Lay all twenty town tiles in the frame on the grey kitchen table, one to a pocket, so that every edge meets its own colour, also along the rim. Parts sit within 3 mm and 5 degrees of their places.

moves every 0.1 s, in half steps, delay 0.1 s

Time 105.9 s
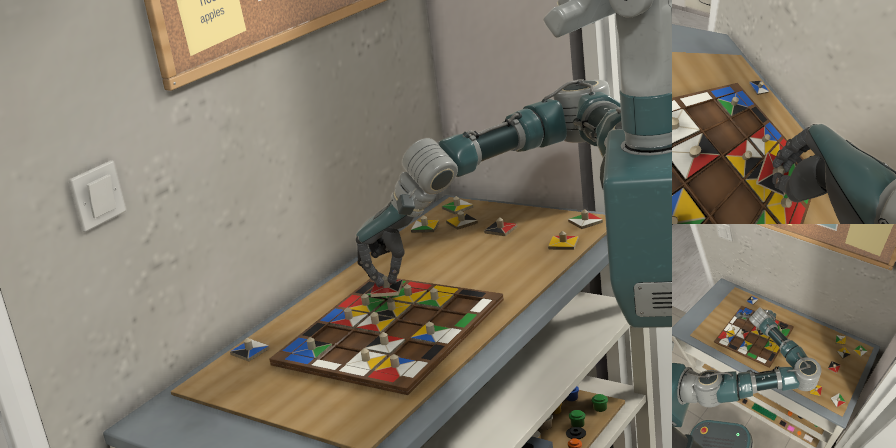C522 R483693655500600500409500540005t515535624i524554625m506556625r490542558l479541552e573645689

R448508421500546500500
R462518438502536499500
R474526457502524499500e437520468
R486530475500512500500e467512480
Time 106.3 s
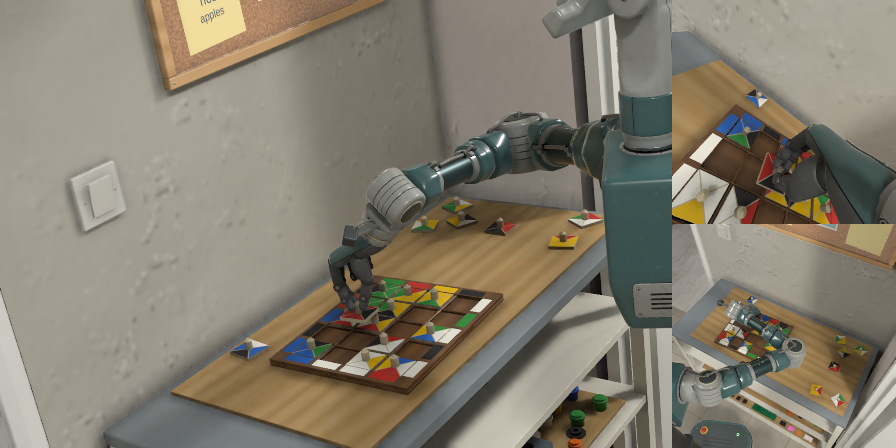C522 R473695640500600500424500566005t515535624i524554625m506556625r490542558l479541552e552651681

R496524488
R502514496501502502500
R500504497
R500500497500500500500
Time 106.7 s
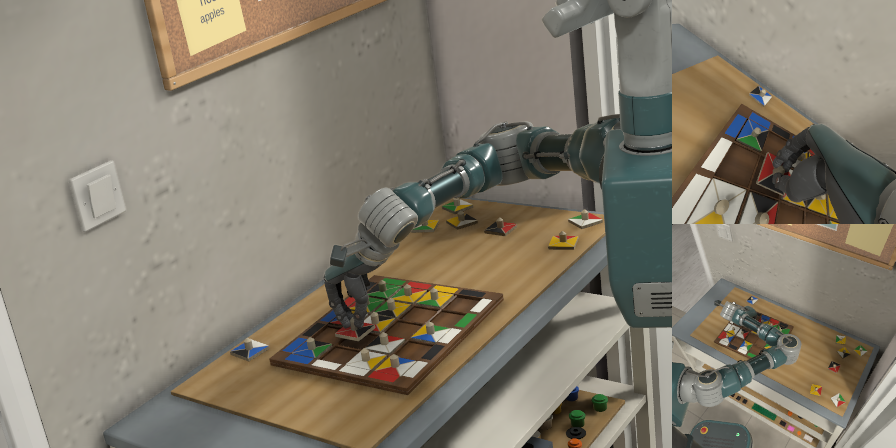C522 R471699638500600500427500569005t515535624i524554625m506556625r490542558l479541552e550652679

R500498497
hold
hold
R502504496500494500500
R503512495500490500500
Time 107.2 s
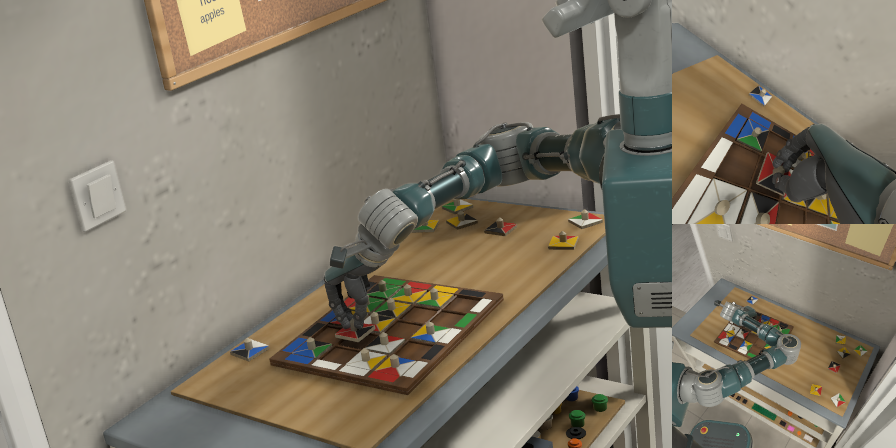C522 R471699637500600500427500568005t515535624i524554625m506556625r490542558l479541552e551652680

R505516496
R503514498
R503510498
R502506496
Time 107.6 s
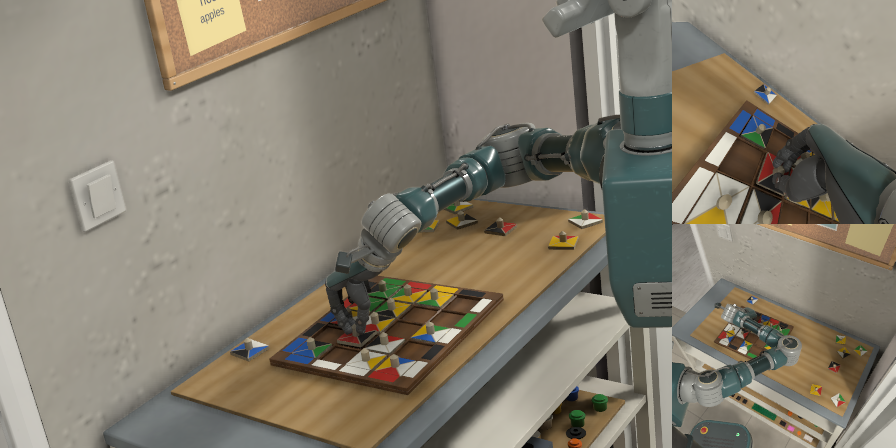C522 R472703637500600500424500565005t515535624i524554625m506556625r490542558l479541552e552653680

hold
R500500497
hold
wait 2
R502500499t501504499i499498499m500498499
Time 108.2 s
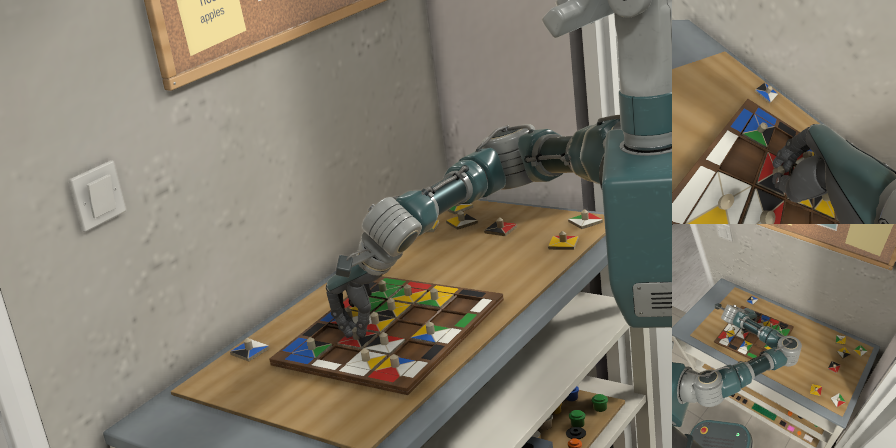C522 R472703637500600500424500565005t515535624i524554625m506556625r490542558l479541552e552654680

Rt500501500i500499500m500499500
Rt500499500i500501500m500501500
R502496499t500498500i500502500m500502500
R500484497t500498500i500503500m500503500
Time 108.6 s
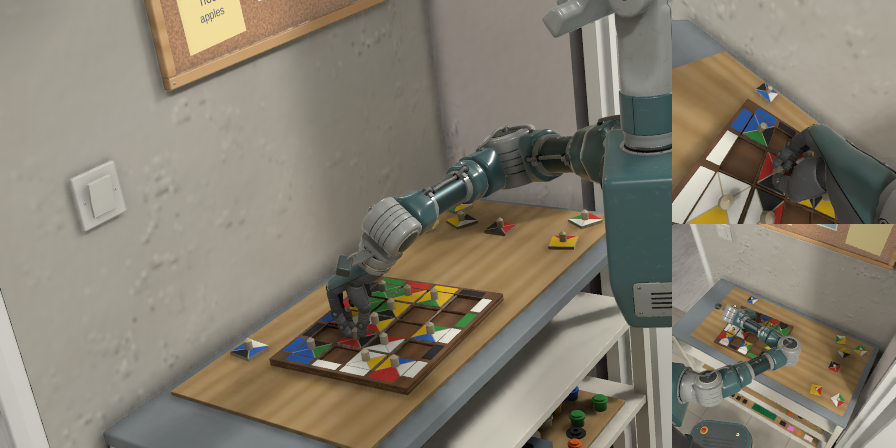C522 R472703637500600500424500565007t515534625i524555626m506557625r490542558l479541552e552654680

R496468498t500497500i500503500m500503500
R478460502t500492500i500511500m500508500r500500502l500499502
R457464506500502500500i500511500m500509500r500500504l501498503
R427476511500504500500t500495500r500499503l500499505
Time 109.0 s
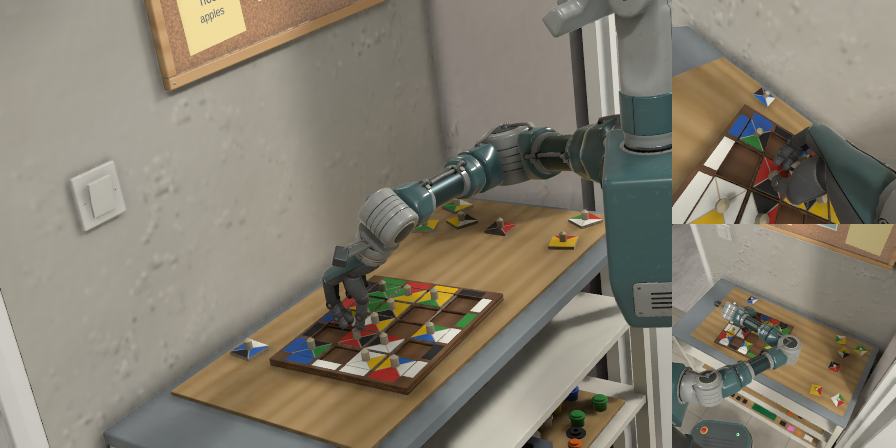C522 R469697638500600500424500565019t515528625i524562626m506563625r490542559l478540553e549651679

R403488515501506502500e443492466
R384494520501506502500r500500502l500500503e431490455
R378496522501506502500i499500500r500500502e427490446
R385500519501504502500l501500502
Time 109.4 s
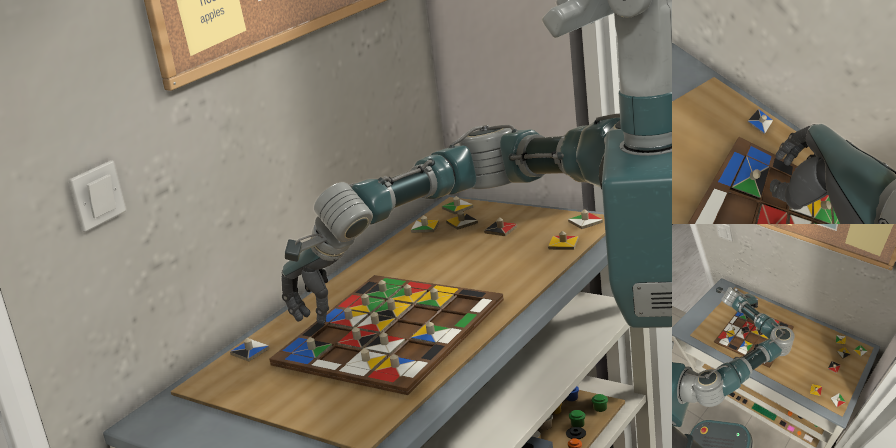C522 R451695641500600500427501568028t515525625i524568626m506568625r490541561l478539557e539650673

R398500516501504502500r500500502
R420506514r500500502
R440512511502504503500r500500502
R465516507
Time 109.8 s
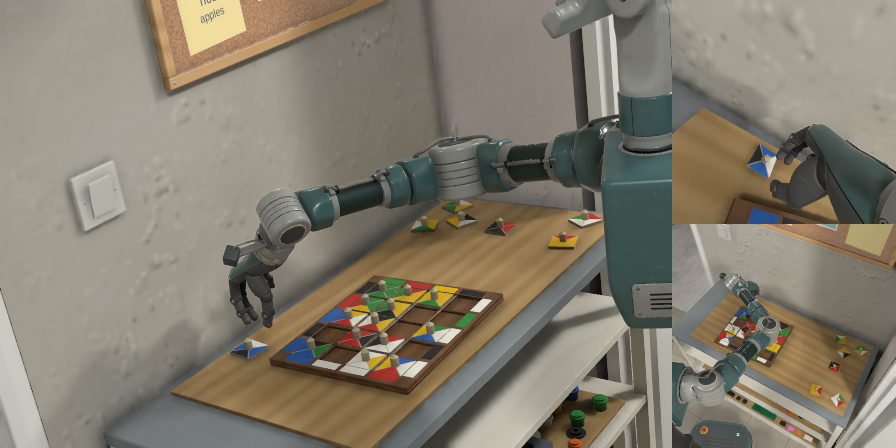C522 R428696645501600500429501570028t515525625i523568626m506568625r490541564l479539559e524649658

R481514502r500499501
R494510499
hold
hold
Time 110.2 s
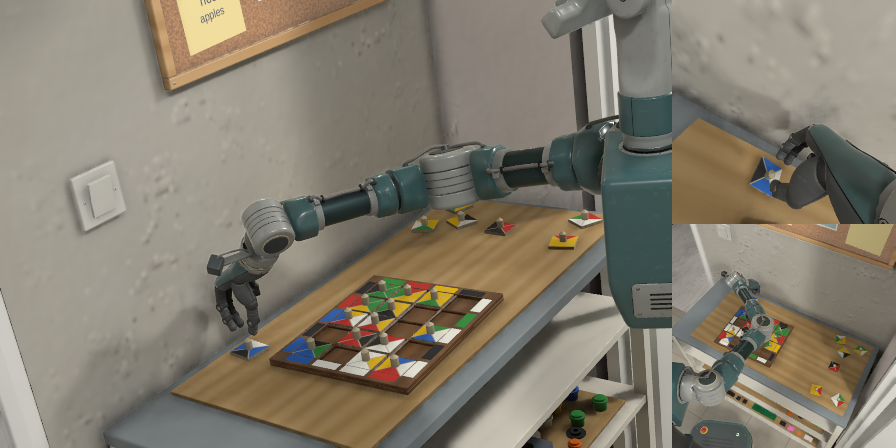C522 R424699645500600500429500571028t515525625i523568626m506568625r490540566l479539559e522650656

hold
hold
R502514499t500506500i500494500m500495500
R503526498
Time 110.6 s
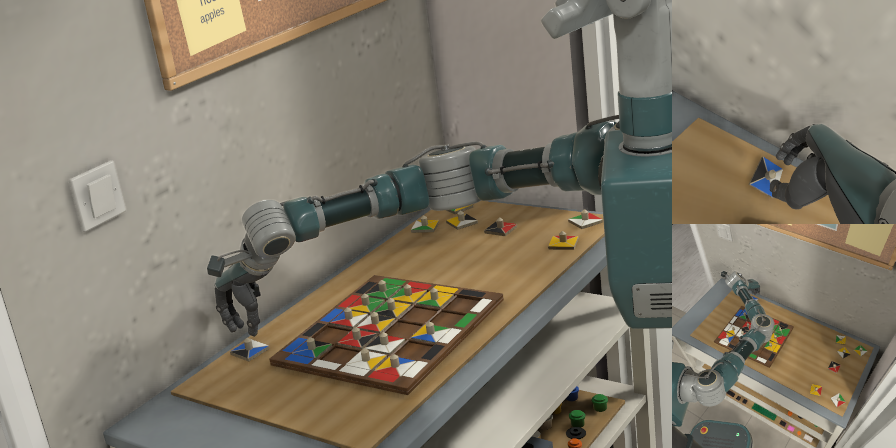C522 R424700645500600501429500571026t515526625i523567626m506568625r490540566l479539559e522651656

R503532498t500506500i500494500m500495500
R502524499t500505500i500494500m500494500
R502516499t500505500i500494500m500495500
R502506496t500505500i500494500m500494500
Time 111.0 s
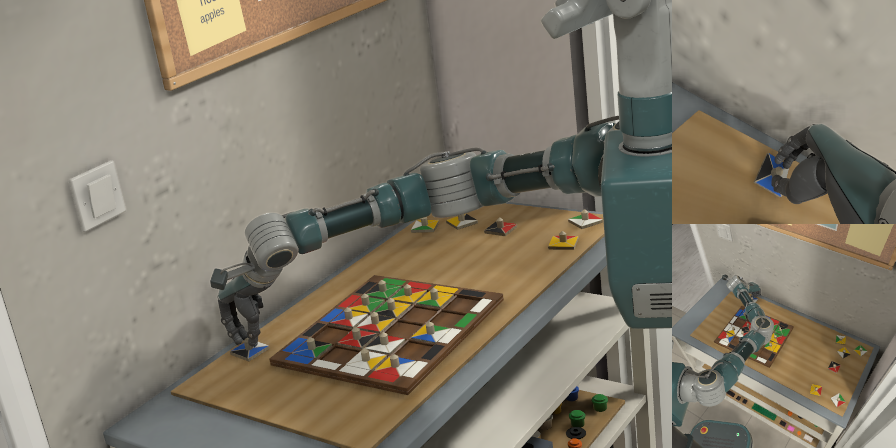C522 R424706646500600500429500571011t515533625i523559626m506560626r490540566l479539559e523653655

R502500496t500505500i500493500m500494500
Rt500501500i500493500m500494500
Rt501505498i500497498m500498498
Rt501510497i499497498m499498498r500500497l500500497
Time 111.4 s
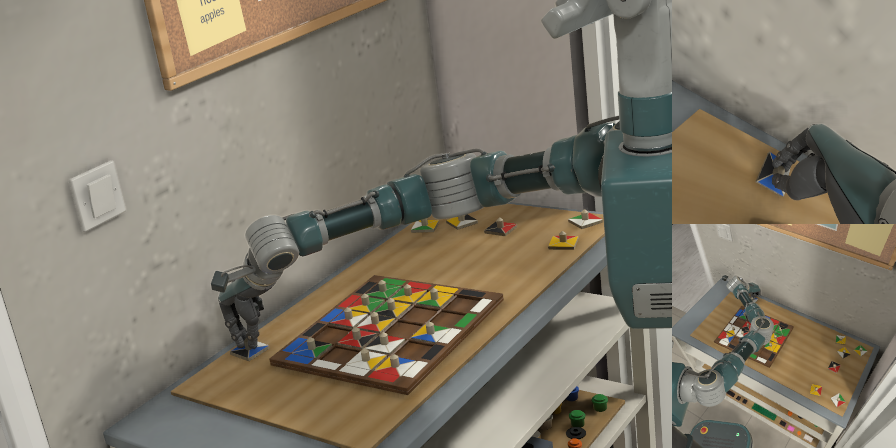C522 R424706645500600501429500571006t515533625i524553626m507556626r490540566l479539559e523653655

R502496499i499499498
R503480498r500500497e500486503
R509460495500498500500t501507498i499497499m500496498r500500497l501500498
R527448489500488500500
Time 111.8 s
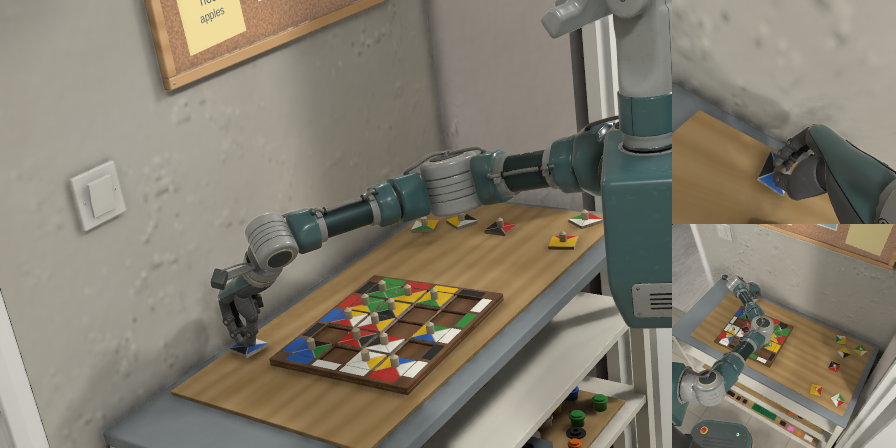C522 R425702645500600501429500570005t515537624i524555626m506558626r490540562l479539556e523651656

R546448481500474500500r500500497l501501498
R571458474500454500500
R591470467499438498500r500501498l500500498
R610486462499424498500e597494582
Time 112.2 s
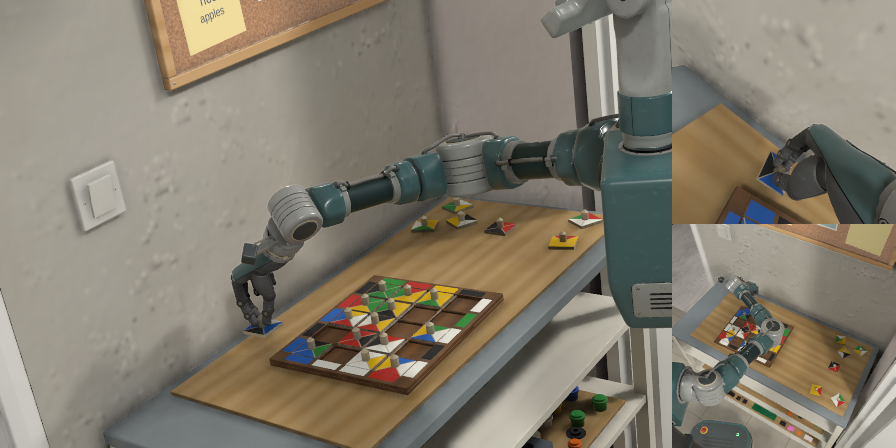C522 R438694641500600501412500547005t515536624i524555626m506558625r490540559l479540554e535649670

R618492456499414498500l500501498e605492575
R624498454499410498500r499501499e606494564
R624500454497410500500e606490554
R624500454497412500500
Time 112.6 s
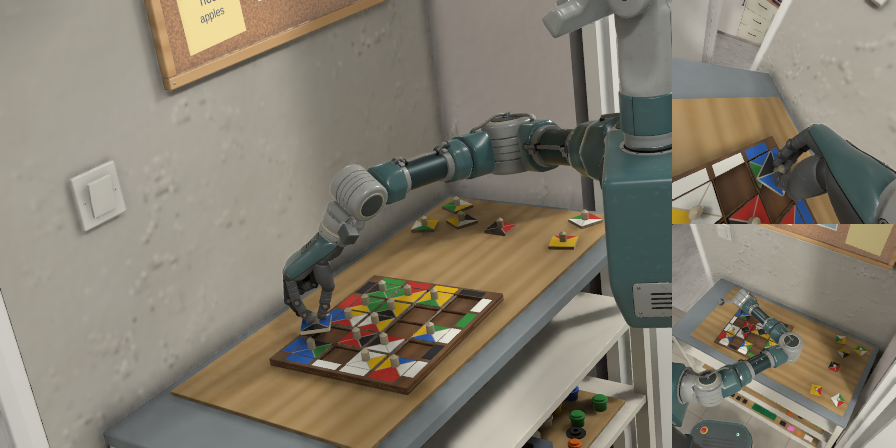C522 R460693634500600501400500495005t515536624i524555626m506558625r490541558l479541552e551648681

R622500455497412500500t500506498i499496498r500501499
R612502458499418498500
R598504464499426498500
R578514470499442498500
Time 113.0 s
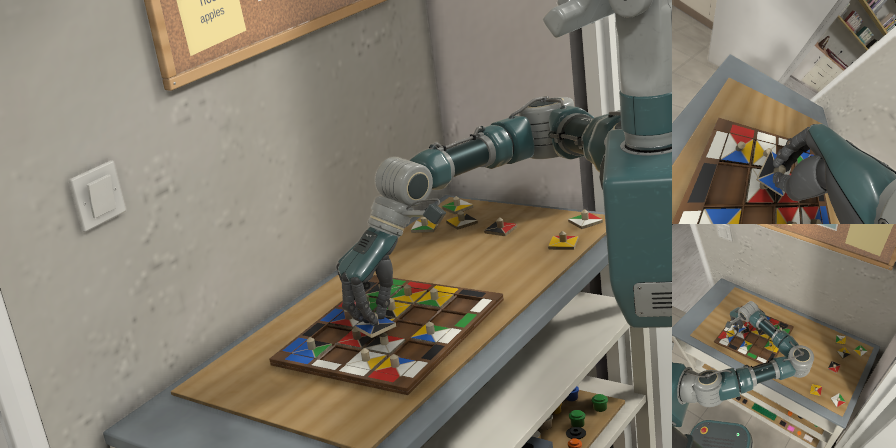C522 R486693625500600501424500435005t515536624i524555625m506557625r490542557l479541552e571646689

R560526476497456500500
R537530486497474500500
R521528491500486500500
R509518495
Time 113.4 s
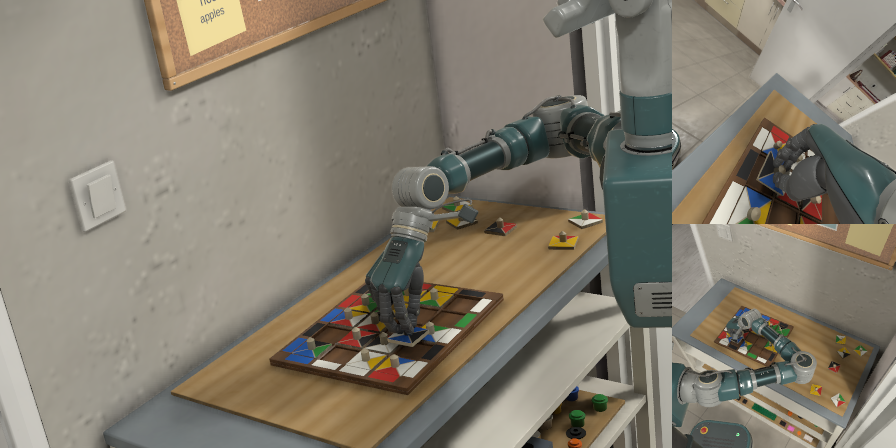C522 R494698622500600500440499420005t515536624i524555625m506557625r490542557l479541552e575647689

R502508496
hold
hold
hold
R502506496500496500500
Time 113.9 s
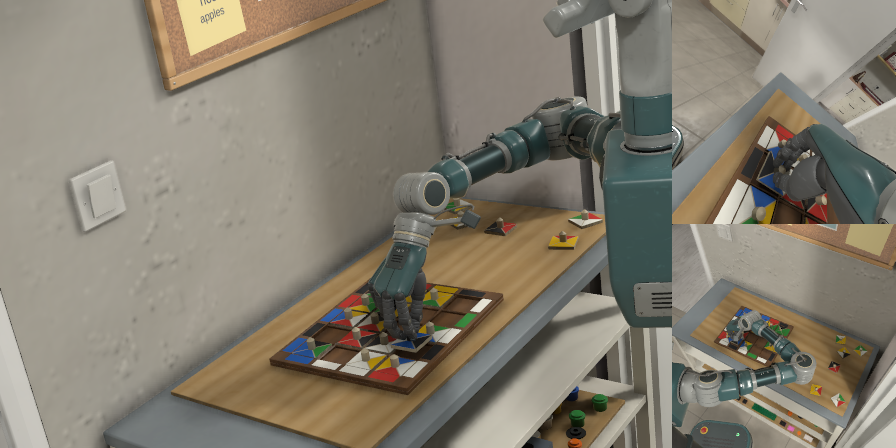C522 R495700622500600500441500419005t515536624i524555625m506557625r490542557l479541552e575647689

R502512496500494500500
R502518496500494500500
R500516497
R500512497
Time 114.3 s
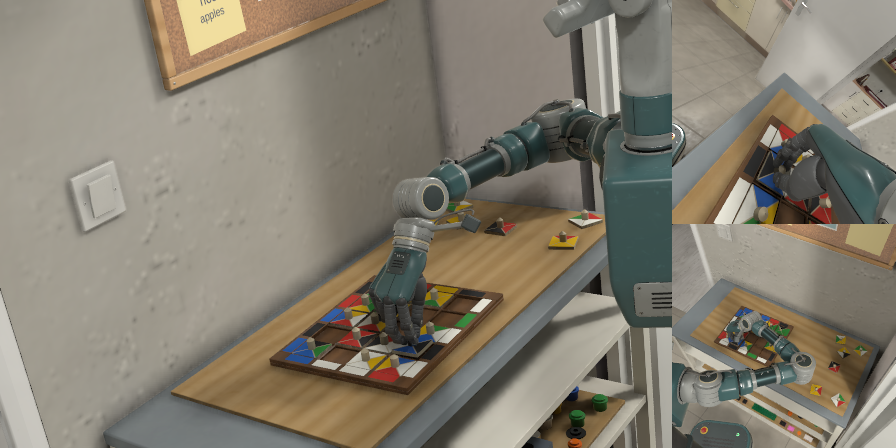C522 R495703622500600500444500417005t515536624i524555625m506557625r490542557l479541552e575649689

R500506497
hold
R500502500
hold
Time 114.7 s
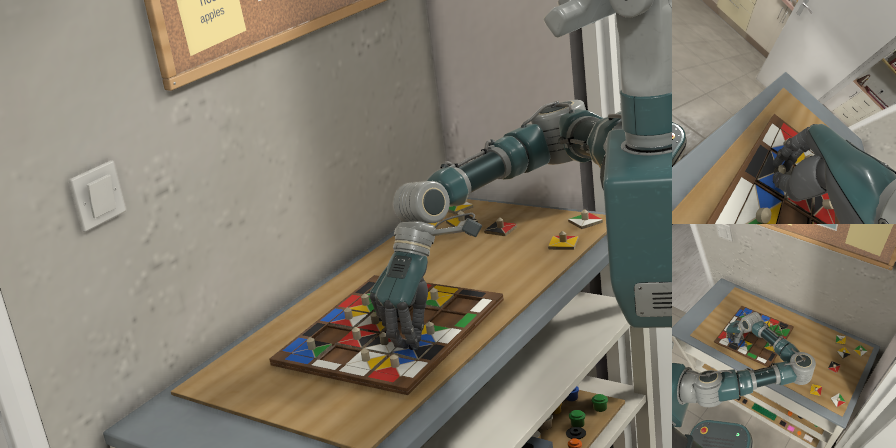C522 R495704622500600500444500417005t515536624i524555625m506557625r490542557l479541552e575649689

hold
R500502500t500504499i499498500m500498500
R500504500t500499500i500499500m500499500
Ri500501500m500501500
R500500500t500498500i500501499m500502499
R502482499500502500500t500498500i500502500m500503500
R505466503500504500500t500497500i500502500m500504500
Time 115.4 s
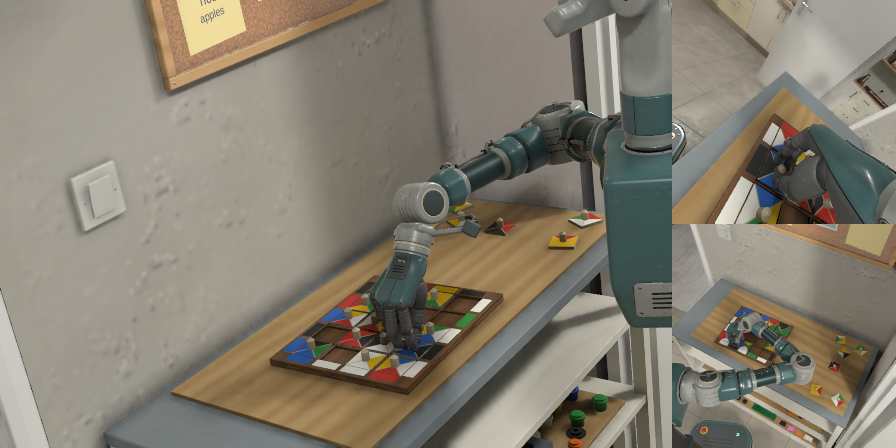C522 R495704622500600500444500417008t515534625i524557625m506558625r490542557l479541552e575649689

R512458519500510500500t500492500i500510500m500509501r500499502l500499502
R522464541500518500500i500510500r500499504l500499504
R536476571500526500500m500506500l500499503
R548486597500532500500
